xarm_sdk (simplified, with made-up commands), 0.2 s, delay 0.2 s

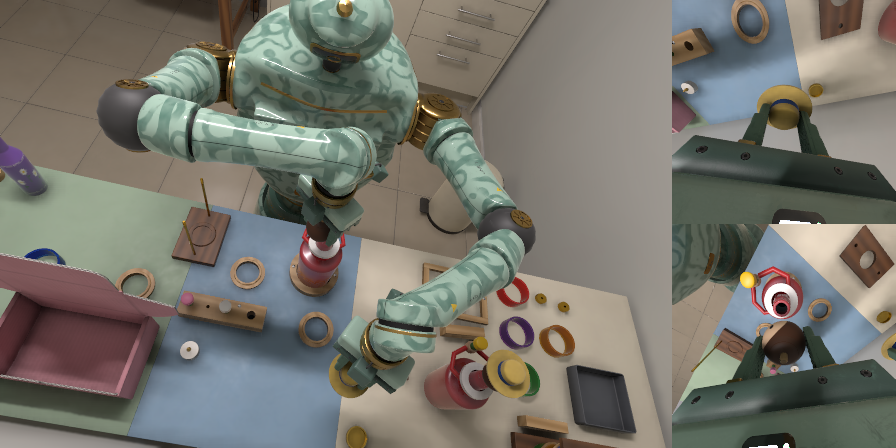R 395 35 1073, -1 0 -100, 67 74 0, 52. L 627 131 1012, 16 -10 -98, 50 86 0, 39. Base. Camera 735 -12 1678, -50 11 -86, -11 98 18
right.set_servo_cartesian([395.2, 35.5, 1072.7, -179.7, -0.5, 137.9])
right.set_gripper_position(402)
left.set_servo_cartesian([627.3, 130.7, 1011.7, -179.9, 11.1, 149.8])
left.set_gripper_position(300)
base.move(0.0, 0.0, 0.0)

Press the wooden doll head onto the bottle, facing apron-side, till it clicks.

right.set_servo_cartesian([385.5, 45.9, 1071.1, -179.7, -0.5, 137.8])
right.set_gripper_position(326)
left.set_servo_cartesian([627.2, 131.0, 1011.8, -179.9, 11.1, 149.8])
left.set_gripper_position(224)
